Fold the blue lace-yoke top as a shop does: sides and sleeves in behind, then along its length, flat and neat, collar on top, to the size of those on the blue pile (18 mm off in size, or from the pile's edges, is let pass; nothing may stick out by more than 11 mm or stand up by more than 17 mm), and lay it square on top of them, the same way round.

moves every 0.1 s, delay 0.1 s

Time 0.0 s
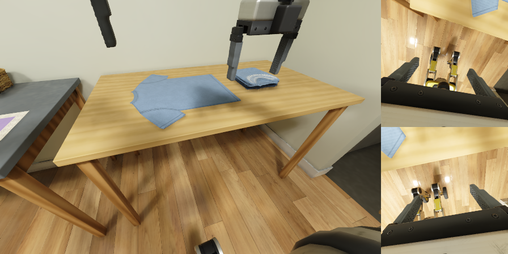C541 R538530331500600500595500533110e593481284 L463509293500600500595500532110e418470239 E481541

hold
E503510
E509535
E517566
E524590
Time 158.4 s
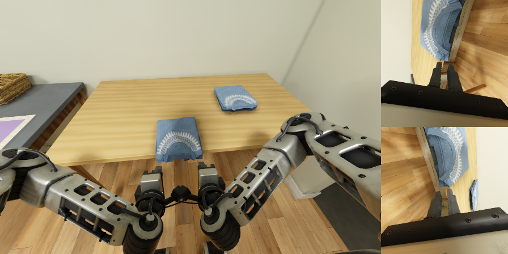C544 R511609311491550586495413550014e571561305 L474610307491550586506586450015e413565282 E493545

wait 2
R498501500500500500520 L501501501500500500520
R496503501500500500540 L501502502500500500540
R497505504500500500537 L501505505500500500527
R498507508500500500528 L500507508500500500523
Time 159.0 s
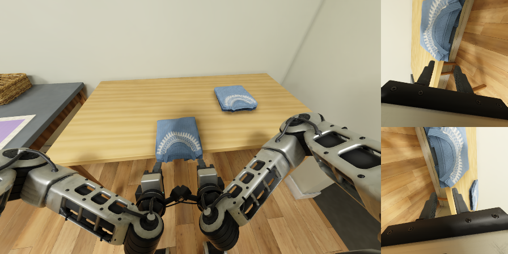C544 R510610311491550586495413550050e570561305 L475610307491550586505586450055e413566282 E493545

R499508512 L499508511
R499509514500500500518 L498509513500500500518
R499510515 L498509515
R498510516500500500504 L498509516500500500504
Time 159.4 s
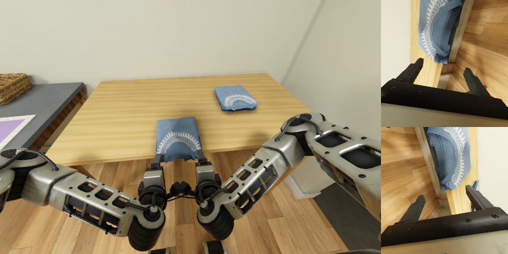C544 R509613316491550586495413550096e571561305 L474613312491550586505586450096e413565282 E493545

R498509517 L498510517
R498508517 L498510517
R498507518e500495502 L498507518e500495503
R498505518e499494503 L498505518e500494504
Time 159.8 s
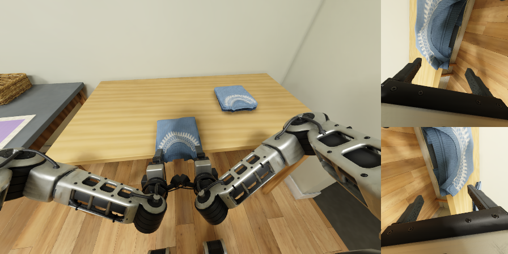C544 R509617323491550586495413550100e572561305 L473618319491550586505587450100e412565282 E493545

R498503518 L498503518e500494503
R498501517 L498500518
R499499516 L498499516
R499500514 L499500514
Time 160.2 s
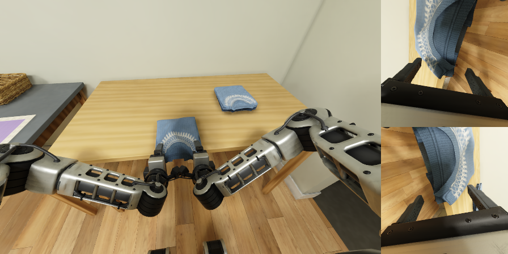C544 R508619331491550586495413550100e572558306 L473619327491550586505587450100e412562283 E493545

R499500512 L499500511
R499499510 L499499509
R499498507 L499499507
R500499505 L500499506
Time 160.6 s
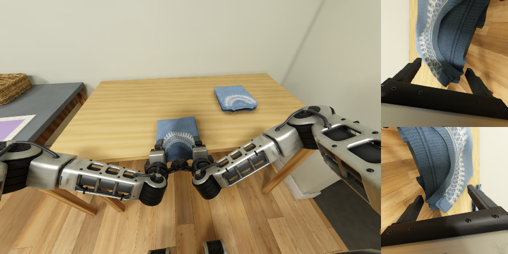C544 R507619336491550586495413550100e573557307 L472619332491550586505586450100e412561284 E493545

L500499503
R500499501
hold
hold
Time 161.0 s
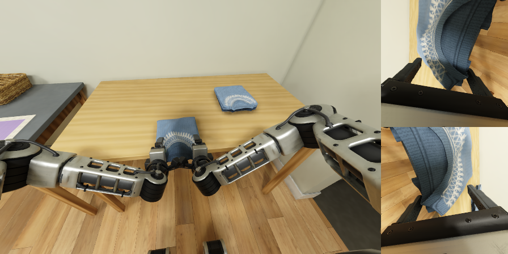C544 R507618338491550586495413550100e573556307 L472618334491550586505586450100e412561284 E493545

R499503501500500500510 L499503501500500500510
R499506503 L499506503
R499507507 L499507507
R499506510 L499505511
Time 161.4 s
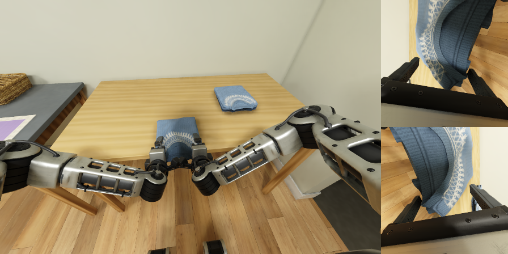C544 R507619338491550586495413550110e573557307 L472620334491550586505587450110e412561284 E493545

R499503512 L499502513
R499500511 L499499511
R500496506 L500496505
R500493499e499494503 L500493499e499494502
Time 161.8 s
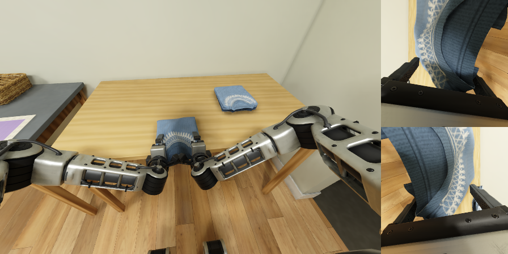C544 R506621343491550586495413550110e572557307 L471621339491550586505586450110e412561284 E493545

R501491494 L500492495e498494502
R501491492 L500491492
R501491491 L501491491
R501491492500501500495 L501491491500500500495
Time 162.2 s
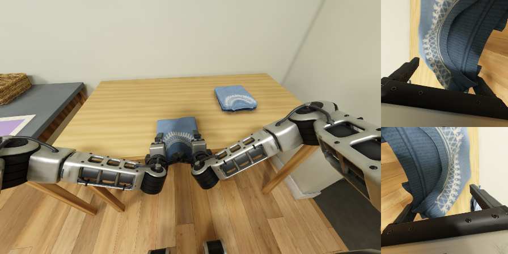C544 R507618341491550586495413550110e573554308 L471617338491550586505586450110e412559285 E493545

R501491493 L501491493
R500491494500500500486 L500491494501500500487
R500492495 L501492495
R500493496500500500484 L501494495500500501484
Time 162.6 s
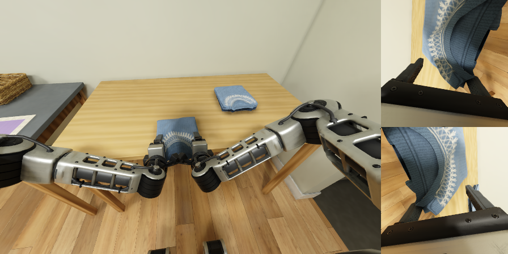C544 R507614338491550586495413550092e574553308 L472613334491550586506587450092e410558285 E493545

R500495496 L501495496
R501497495500500500484 L500496496500500500484
R501499496 L500498496
R500500497 L500500497
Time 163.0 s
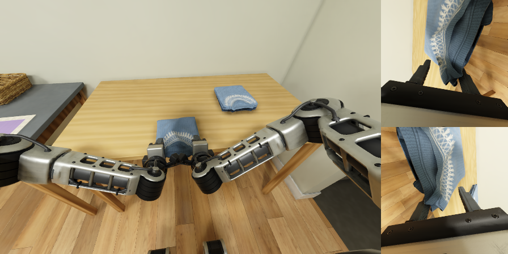C544 R507611336491550586495413550060e574553308 L472611332491550586505587450060e410557285 E493545

R500501498
hold
hold
hold
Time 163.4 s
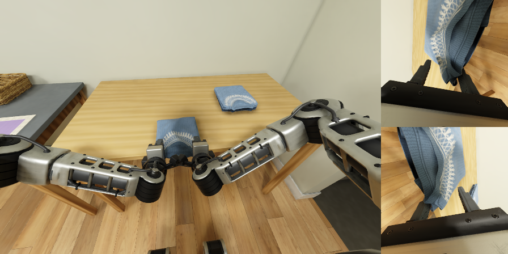C544 R507611335491550586495414550060e574553308 L472611331491550586505587450060e410558285 E493545

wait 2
R500499498501500500496 L501500497501500500496
R500498496502500500490 L502500495502500500490
R501499493503500500500 L502500493502500500500
R501500493503500500494 L501500492502500500494
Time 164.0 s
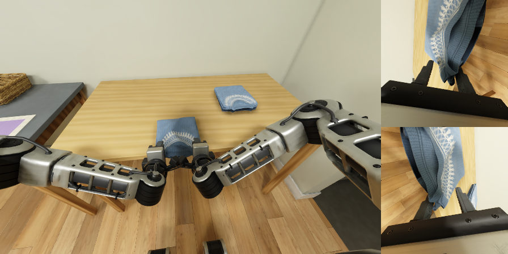C544 R507611334491548587495413548050e574553308 L472611330491548587505588452050e410558284 E493545

R501501493502500500500 L500501493502500500500
R500502494502500500500 L500501495502500500500
L501501497
hold
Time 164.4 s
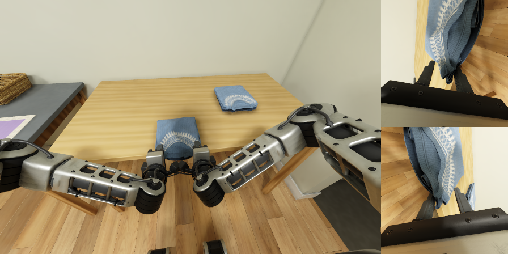C544 R507611331491545589495411545044e573555307 L473611327491546588505589455044e411560284 E493545

hold
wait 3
R501500501
hold
hold
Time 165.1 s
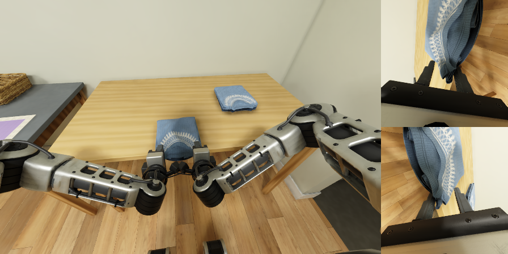C544 R508611331491545589495411545044e573556307 L473612327491546588505589455044e411560284 E493545

hold
R500502499500499500490 L499502500501500500490
R499504498500499500480 L499504499501500501480e502499502
R500506498 L500505499
R500506499500500500490 L500505500500500500490
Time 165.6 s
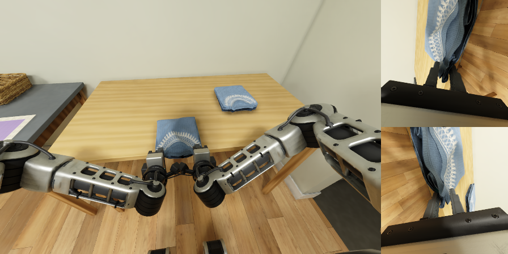C544 R508612331490545589495411545024e573556307 L473612327491545589505589455024e411561284 E493545

R500505499e497501500 L500506499
R500505499500500500493e497501500 L500505499500500500493
R500504499500500500493e498502500 L500504499500500500493
R500504499e499502500 L500503499
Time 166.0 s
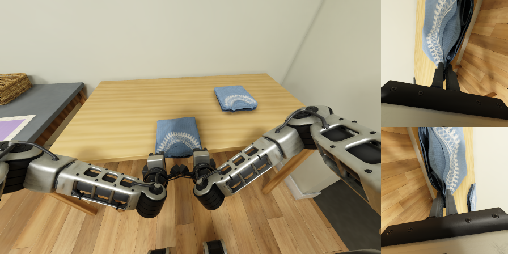C544 R508615331490545589495411545007e572557307 L473615327491545589505589455007e412562284 E493545

L500502499
hold
L500501500
hold
hold
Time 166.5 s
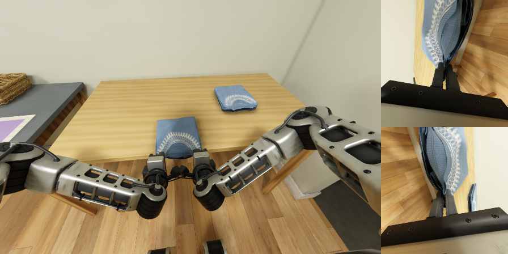C544 R508615330490545589495411545007e572557307 L473615327491545589505589456008e412562284 E493545

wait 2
R500495500499501500500 L499495500498500500500
R501490500 L499490501497501500500
R500487502498500500500 L499487502497500500500
R500486503497500500500 L500486502498500500500
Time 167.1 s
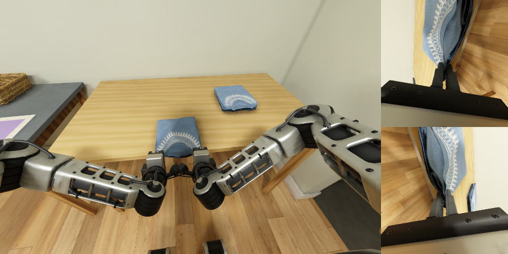C544 R508613330491546588495411546007e572556307 L472613327491547588504588453007e411560284 E493545

R500485503497500500500 L500485503498500500500
R500484503497500500500 L500484504497500499500
R500483505497500500500 L500484505496500499500
R500483507496500499500e505483503 L499482507496500500500
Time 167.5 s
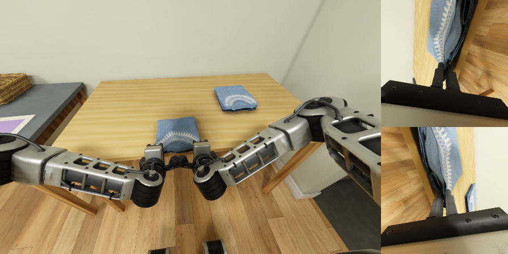C544 R508606332491551586495414550007e575552308 L472606328491551586505586449007e409556285 E493545

R499482509495500499500e504481503 L499482510495500500500
R498481512495500500500e506482502 L499481512495500500500
R499480515494500500500e507481501 L498480515494500499500
R499479517494500499500 L498480516494500499500
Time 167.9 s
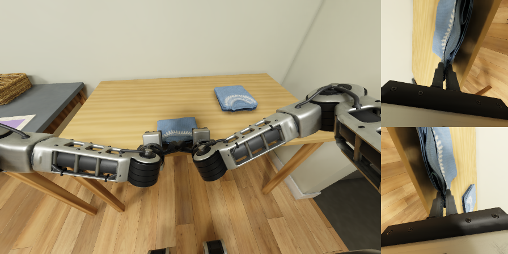C544 R507598336491557582494418556007e577544309 L472598333492557582505582443007e407550286 E493545

R498478518494500499500 L498479518494500499500e498479503
R498479519493500500500 L499478519493500499500
R498478519493500500500 L498478520493500499500
R498478519493500499500 L498479519493500500500
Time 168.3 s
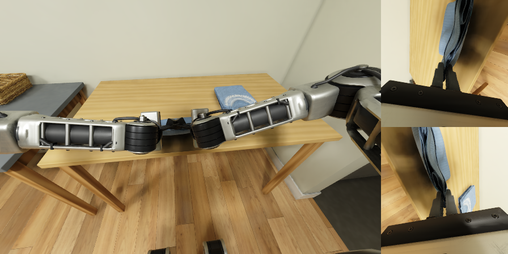C544 R506589344492565576494424564007e580536309 L471589340493565576507576435007e406541287 E493545

R498478519493500499500 L498478519493500500500
R498478519492500499500 L499478519492500499500
R498478519492500499500 L498478520492500499500
R498479520492500499500 L498479520492500499500
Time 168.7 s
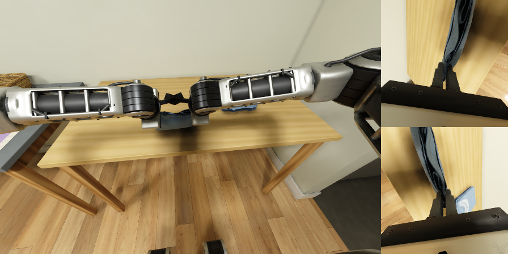C544 R506579352493573568492432573007e581529309 L470580349493573568507568427007e406534288 E493545

R498479520492500499500 L498479520492500499500
R498479519493500500500 L498479519492500499500
R498479516493500500500 L498479516493500499500
R499479514493500499500 L499478513494500500500
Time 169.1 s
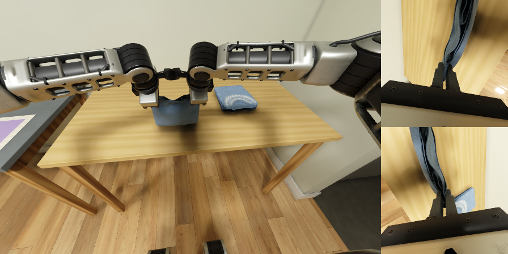C544 R505570361493580559492440580007e578524309 L469570357494581559508559420007e409529290 E493545

R499478509494500499500e493486500 L499478510494500500500
R500478506495500499500 L500478506495500499500
R500478504496500500500 L500478504496500499500
R499479503496500500500 L499479504496500500500
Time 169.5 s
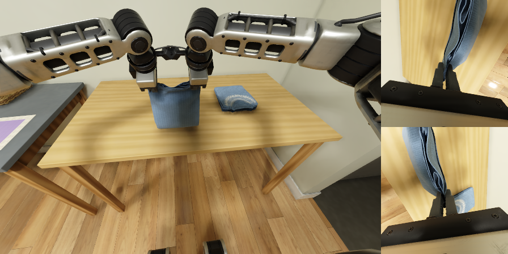C544 R504561364494585552491448585007e575519310 L469561361495585552509552415007e413524291 E493545

R500479503496500499500 L499479504496500500500
R500479503496500499500 L500479503496500500500e508486501
R500480502497500500500 L500480502496499500500e509486501
R500480502497500500500 L500480501497500500500
